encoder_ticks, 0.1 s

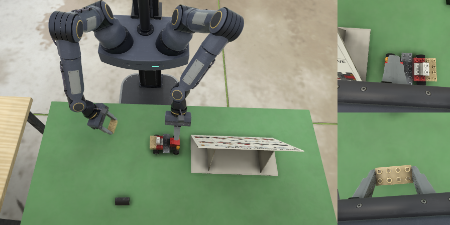R joints -11 54 -28 102 60 39 43, 484 -136 94, 10 50 -86, 98 -20 0, 63. L joints 8 45 12 113 55 -27 109, 550 170 140, 58 -2 -81, -4 -100 0, 0. Torso joints 573. Base. Camera 949 111 1214, -44 2 -90, -2 100 3
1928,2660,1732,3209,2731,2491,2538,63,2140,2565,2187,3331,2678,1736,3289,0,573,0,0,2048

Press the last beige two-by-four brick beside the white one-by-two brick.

1861,2687,1740,3167,2711,2497,2613,53,2180,2635,2217,3329,2583,1669,3377,0,573,0,0,2048
